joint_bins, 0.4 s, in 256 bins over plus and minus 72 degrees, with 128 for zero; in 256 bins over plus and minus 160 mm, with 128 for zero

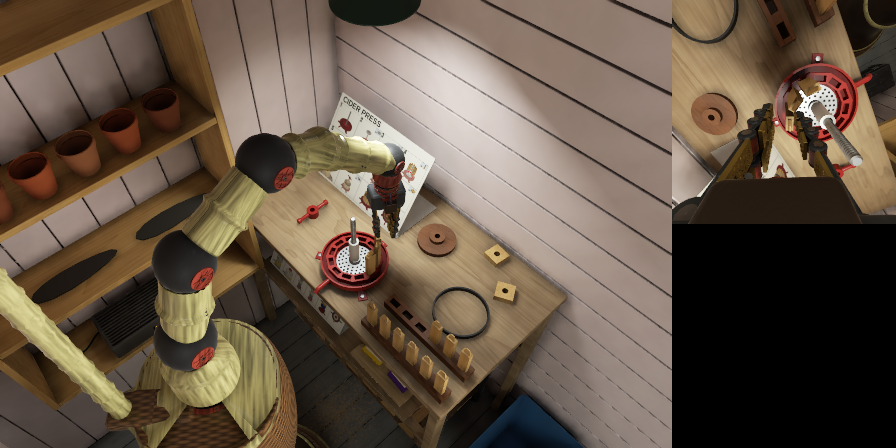R joints 51 17 38 76 0 49 120, 420 -474 207, 0 1 -100, -15 99 1, 28. Torso joints 435. Base. Camera -497 -314 1442, 61 -2 -79, -9 -99 -5

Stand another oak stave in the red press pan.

145 124 131 134 128 124 94 54 128 128 128 128
